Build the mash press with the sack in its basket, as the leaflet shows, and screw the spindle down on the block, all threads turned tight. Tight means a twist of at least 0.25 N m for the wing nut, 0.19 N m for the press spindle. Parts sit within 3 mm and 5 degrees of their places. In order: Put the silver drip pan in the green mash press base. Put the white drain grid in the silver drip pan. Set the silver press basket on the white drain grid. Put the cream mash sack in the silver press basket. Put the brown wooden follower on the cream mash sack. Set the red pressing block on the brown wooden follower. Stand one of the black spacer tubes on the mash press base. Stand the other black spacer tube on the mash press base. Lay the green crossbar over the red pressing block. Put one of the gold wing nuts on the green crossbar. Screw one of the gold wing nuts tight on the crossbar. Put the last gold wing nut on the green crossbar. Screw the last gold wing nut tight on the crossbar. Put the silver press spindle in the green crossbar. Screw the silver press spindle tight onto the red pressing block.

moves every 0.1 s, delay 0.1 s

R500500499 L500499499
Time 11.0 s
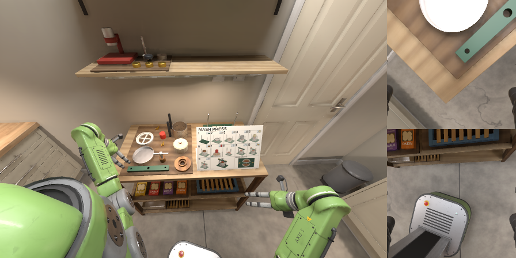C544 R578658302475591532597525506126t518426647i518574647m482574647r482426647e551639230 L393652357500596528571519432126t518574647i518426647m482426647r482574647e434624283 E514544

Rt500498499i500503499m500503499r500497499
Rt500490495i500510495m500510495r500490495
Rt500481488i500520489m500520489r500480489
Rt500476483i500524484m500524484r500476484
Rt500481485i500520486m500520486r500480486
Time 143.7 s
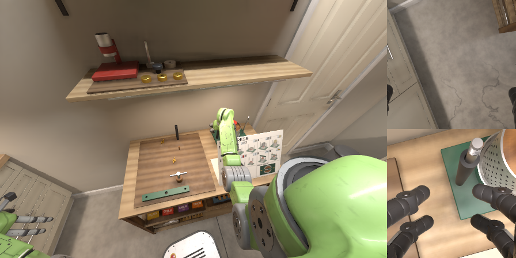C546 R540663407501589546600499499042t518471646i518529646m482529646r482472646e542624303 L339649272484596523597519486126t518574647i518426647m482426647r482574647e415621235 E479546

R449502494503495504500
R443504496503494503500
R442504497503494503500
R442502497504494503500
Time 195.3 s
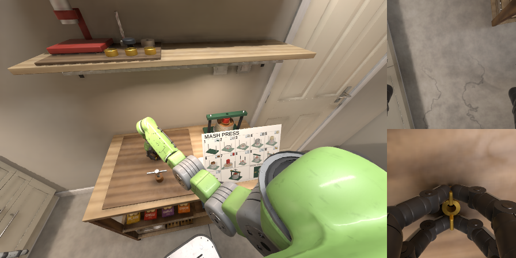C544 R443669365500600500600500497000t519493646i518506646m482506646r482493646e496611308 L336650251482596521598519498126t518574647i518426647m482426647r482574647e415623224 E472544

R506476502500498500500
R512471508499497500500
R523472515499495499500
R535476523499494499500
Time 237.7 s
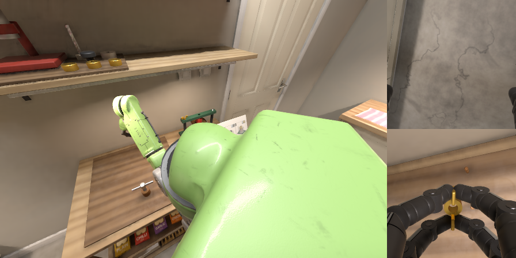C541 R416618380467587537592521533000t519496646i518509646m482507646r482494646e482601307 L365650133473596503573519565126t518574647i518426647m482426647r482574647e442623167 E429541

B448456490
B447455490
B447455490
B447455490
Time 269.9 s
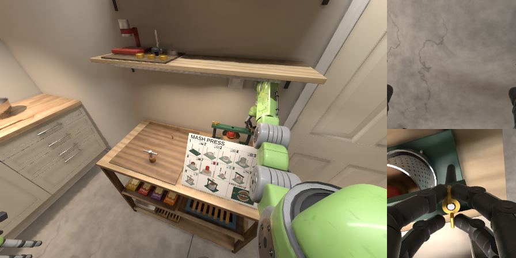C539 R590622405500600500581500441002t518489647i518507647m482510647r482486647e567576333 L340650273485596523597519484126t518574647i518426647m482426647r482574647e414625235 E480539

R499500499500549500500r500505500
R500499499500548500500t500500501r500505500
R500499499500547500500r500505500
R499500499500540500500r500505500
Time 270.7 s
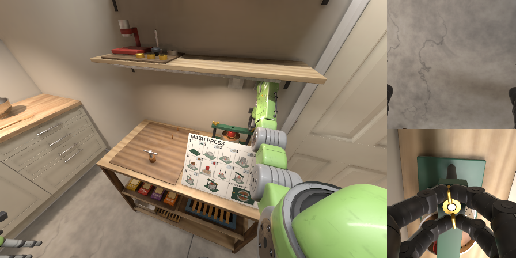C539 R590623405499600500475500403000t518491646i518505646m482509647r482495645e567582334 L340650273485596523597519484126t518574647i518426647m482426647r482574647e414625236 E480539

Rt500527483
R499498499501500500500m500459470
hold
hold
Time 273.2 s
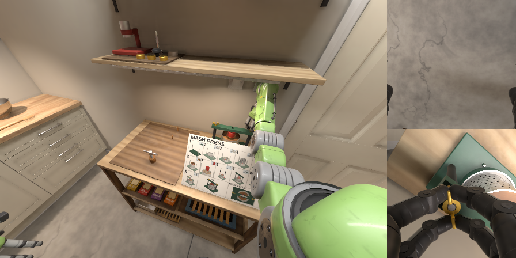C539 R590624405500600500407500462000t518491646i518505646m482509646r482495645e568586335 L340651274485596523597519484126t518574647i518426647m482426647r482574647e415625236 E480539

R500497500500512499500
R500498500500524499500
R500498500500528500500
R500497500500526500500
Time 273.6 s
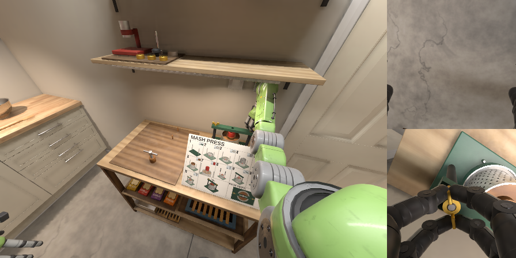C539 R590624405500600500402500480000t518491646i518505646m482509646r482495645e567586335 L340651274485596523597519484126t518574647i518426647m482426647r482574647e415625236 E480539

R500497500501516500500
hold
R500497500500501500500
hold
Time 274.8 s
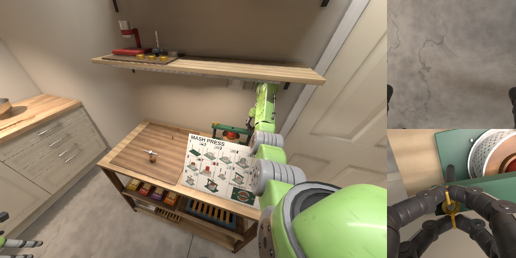C539 R590624405499600500411500545000t518490646i518503645m482509646r482496645e568587336 L340651274485596523597519484126t518574647i518426647m482426647r482574647e415625236 E480539

R501497500500513499500
R501497500500525499500
R501497500500529500500
R502497500501528500500i500464471
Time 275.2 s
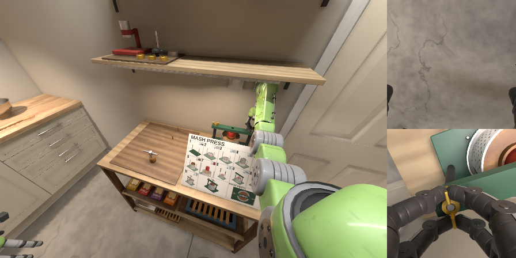C539 R589624405500600500420500561000t518489646i518502645m482509646r482496645e568587336 L340651274485596523597519484126t518574647i518426647m482426647r482574647e415625236 E480539

R502497499501518500500
R502497499500508500500i500466473m500457469r500533475
hold
hold
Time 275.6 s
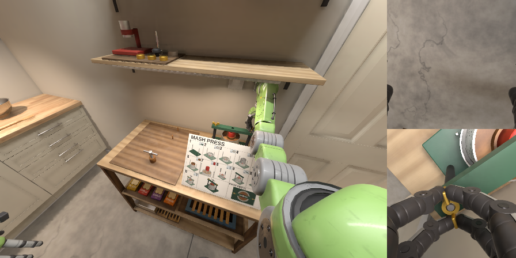C539 R589624405499600500438500579000t517487647i518501645m482510647r482497645e568587336 L340651273485596523597519484126t518574647i518426647m482426647r482574647e415625236 E480539

Rt501525487i500474481m500465478r500526483
Rt500509497i500490495m500487495r500509496
Rt500499500i500501500m500500501r500499500
Rt500499500i500501500m500501500r500499500
Rt500499499i500502499m500501499r500499499
Rt500499499i500502499m500501499r500499499
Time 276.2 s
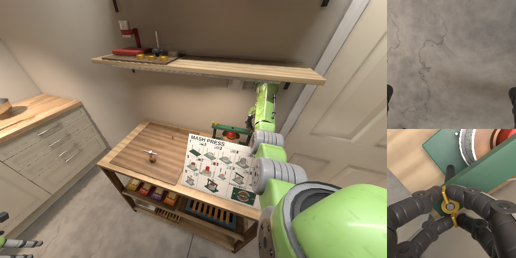C539 R589624405499600500439500579002t517484647i518502645m482513648r482495646e568587336 L340651273485596523597519484126t518574647i518426647m482426647r482574647e415625235 E480539

R501499498t500496499i500508500m500505499r500493500
Rt501489499i500519501m500511499r500484501
Rt501488500i500521502m500514499r500482502
Rt501493500m500509500r500486501
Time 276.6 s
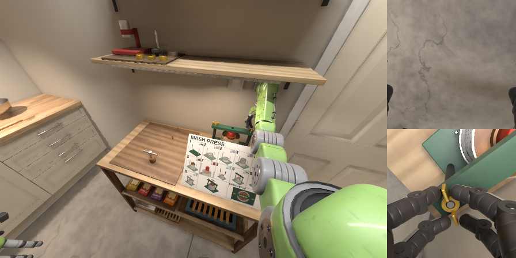C540 R590624405500600500440500580014t517480646i518510645m482518647r482489645e568586335 L340651273485596523597519484126t518574647i518426647m482426647r482574647e415625235 E480539

Rt501499501m500504500
Rr500496500
R500498498
R500490498t500501500
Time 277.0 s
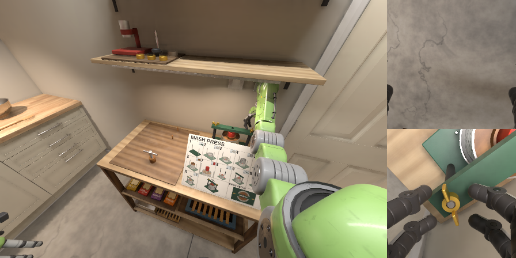C539 R590624405500600500440500580036t519473647i518525647m482526646r482475646e568586335 L340651273485596523597519484126t518574647i518426647m482426647r482574647e415625235 E480539

R499482498501499499500
R498483498504497498500
R497489497507496497500
R492492497511493495500
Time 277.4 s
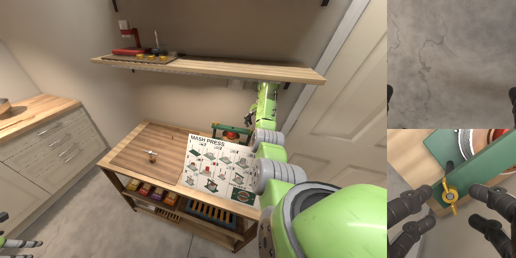C540 R590618405501600503438499578035t519474647i518525647m482526646r482474646e567585335 L340651273485596523597519484126t518574647i518426647m482426647r482574647e415625235 E480539

R483493498516489492500
R474496499519486489500
R466500500520484487500
R458503502520484485500
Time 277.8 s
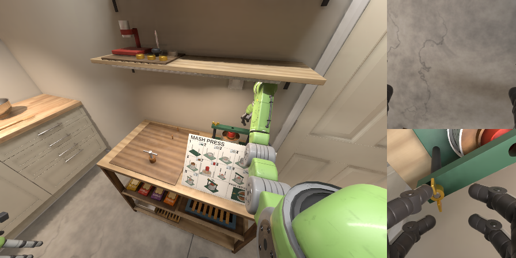C539 R583616406510596526426490566035t519474647i518525647m482526646r482474646e561601329 L340651273485596523597519484126t518574647i518426647m482426647r482574647e414625235 E480539

R450506504519484484500
R444507506518483484500
R440506507516482483500
R438503509512482483500
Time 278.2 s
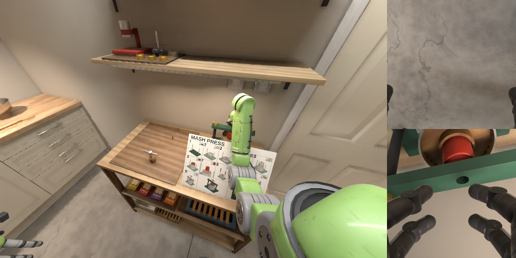C539 R562617408521580556410493543035t519474647i518525647m482526646r482474646e546622319 L340651273485596523597519484126t518574647i518426647m482426647r482574647e415625235 E480539

R438499510508482484500
R440493510502480486500
R441485510497478489500
R442481507492477491500
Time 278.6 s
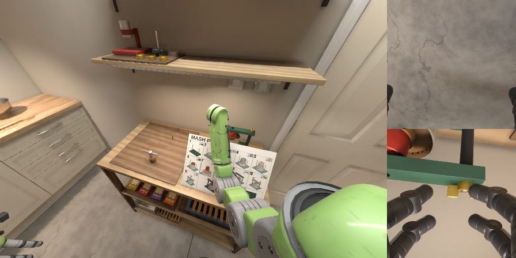C539 R535617413520567571402513515035t519474647i518525647m482526646r482474646e533628314 L340651273485596523597519484126t518574647i518426647m482426647r482574647e415625235 E480539

R442481501488475493500
R443484494488476494500
R443491486489478494500
R443499479491481493500
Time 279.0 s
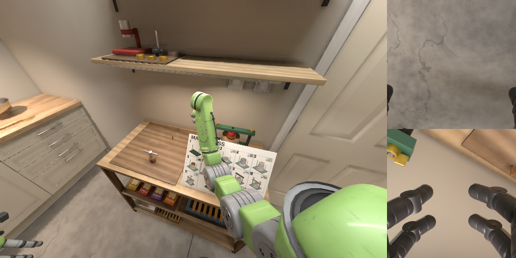C539 R508610414504576565406524477035t519474647i518525647m482526646r482474646e523616321 L340651273485596523597519484126t518574647i518426647m482426647r482574647e415625235 E480539

R444507475494483492500
R446513473496485492500
R448517471498488492500
R449520470499489491500
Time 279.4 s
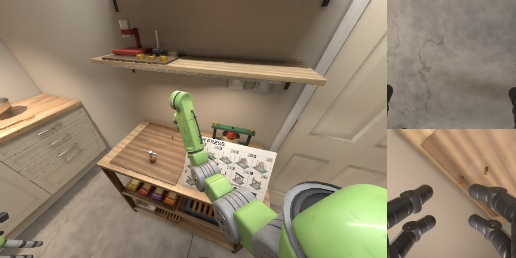C539 R483612404498582557419532451035t519474647i518525647m482526646r482474646e511613318 L340651273485596523597519484126t518574647i518426647m482426647r482574647e415625235 E480539

R451522470500489490500
R451524470501490489500
R452526470501491489500
R452527470501490488500
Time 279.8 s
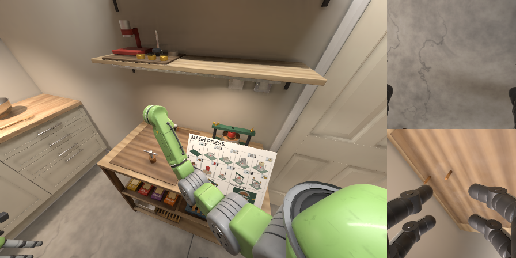C539 R461622391502582557434544439035t519474647i518525647m482526646r482474646e500616308 L340651273485596523597519484126t518574647i518426647m482426647r482574647e415625235 E480539

R453529471502490486500
R456530473502490485500
R461530477502490484500
R471527485502491485500
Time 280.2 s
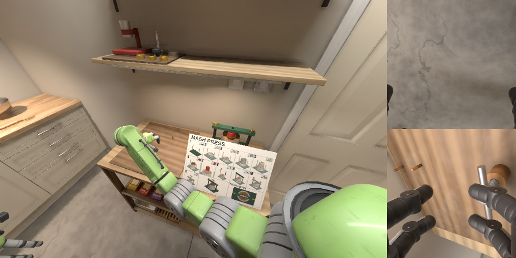C539 R440635378511580559454557432035t519474647i518525647m482526646r482474646e489616298 L340651273485596523597519484126t518574647i518426647m482426647r482574647e416625235 E480539

R483523493502492486500
R493516499502494489500
R499506501
R502500500500499500500
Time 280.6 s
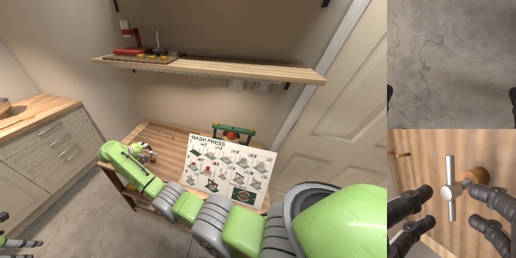C539 R431646375521574563476567430035t519474647i518525647m482526646r482474646e483612295 L341651274485596523597519484126t518574647i518426647m482426647r482574647e416625236 E480539

hold
hold
hold
hold
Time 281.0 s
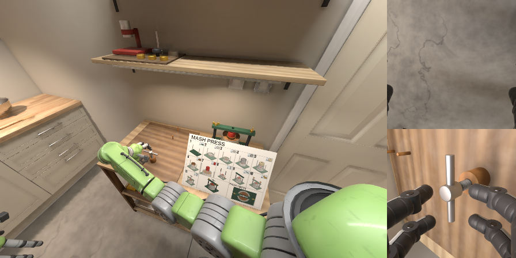C539 R430646375521574564477567429035t519474647i518525647m482526646r482474646e482612295 L341651273485596523597519484126t518574647i518426647m482426647r482574647e416625236 E480539

R502499501
hold
hold
R502499499
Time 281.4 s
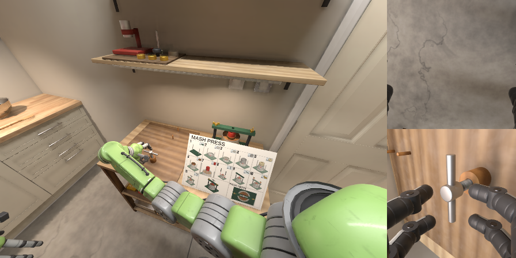C539 R431646375521574564477567429035t519474647i518525647m482526646r482474646e482612295 L341651273485596523597519484126t518574647i518426647m482426647r482574647e416625235 E480539

hold
R502500500
R503506505
R505513510500501500500
R506515512
R506513511
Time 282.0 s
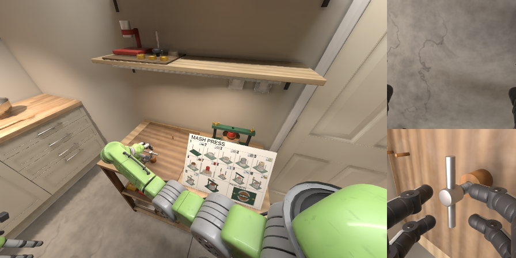C539 R431649378522574563477567430035t519474647i518525647m482526646r482474646e483611296 L341651274485596523597519484126t518574647i518426647m482426647r482574647e416625236 E480539

R505510509
R504506506
R503503502
hold
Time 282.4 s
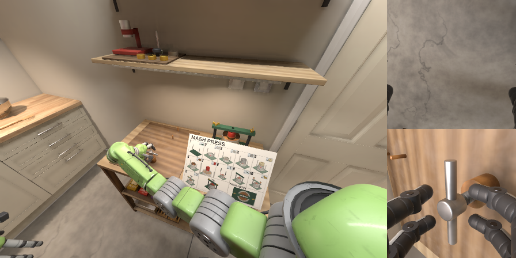C539 R433654382522574563476567430035t519474647i518525647m482526646r482474646e483610298 L341651273485596523597519484126t518574647i518426647m482426647r482574647e416625235 E480539

R501499499
hold
Rt500504500i500497500m500497500r500502500
Rt500506500i500495500m500495500r500505500
Rt500506500
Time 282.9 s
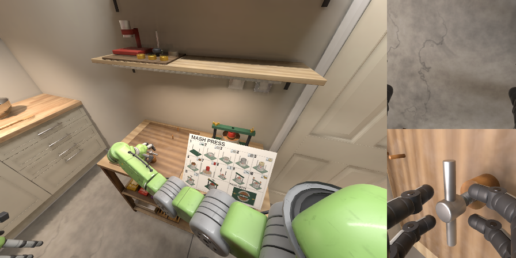C539 R433654382522574563476567430032t519476647i518524647m482525646r482475646e483610298 L341651273485596523597519484126t518574647i518426647m482426647r482574647e416625235 E480539

Rt500506500i500495500m500495500r500505500
Rt500506500i500495500m500495500r500505500
Rt500506500i500495500m500495500r500505500
Rt500506500i500495500m500495500r500505500
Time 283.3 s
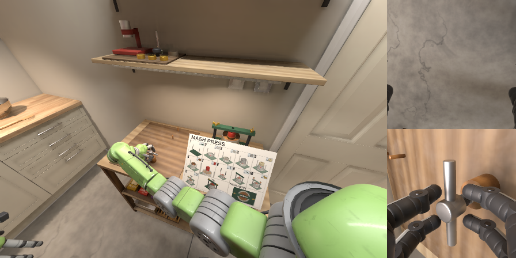C539 R433654382522574563476567430019t519484647i518518647m482519646r482481646e483610298 L341651273485596523597519484126t518574647i518426647m482426647r482574647e416625235 E480539

Rt500506500i500495500m500495500r500505500
Rt500501500i500495500m500495500r500505500
Ri500495500m500495500r500505500
Ri500499500m500495500r500505500
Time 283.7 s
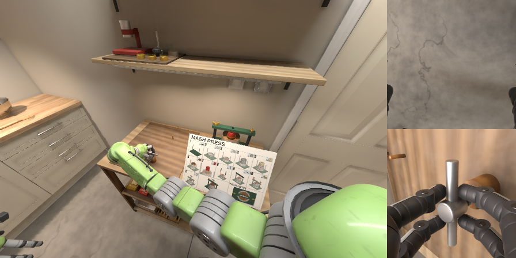C539 R433654382522574563476567430010t519488647i518514647m482514647r482486647e483610298 L341651273485596523597519484126t518574647i518426647m482426647r482574647e416625235 E480539

Rm500495500r500501500
Rt500505498i500494498m500496498r500505498
Rt500510496i500486495m500489495r500513495
Rt500515494i500480491m500482491r500520491
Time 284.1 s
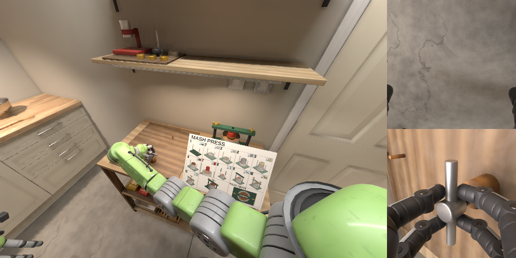C539 R433654382522574563476567430009t519488647i518512647m482512647r482487647e483610298 L341651273485596523597519484126t518574647i518426647m482426647r482574647e416625235 E480539

Rt500514493i500479490m500481490r500520490
Rt500513494
hold
R502497499m500481491r500518491
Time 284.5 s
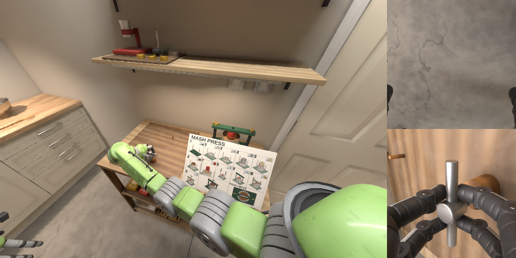C539 R433654382522574563476567430006t519490646i518512647m482511646r482489646e483610298 L341651273485596523597519484126t518574647i518426647m482426647r482574647e416625235 E480539

R502492499
R502485499
R501477499
R502469499
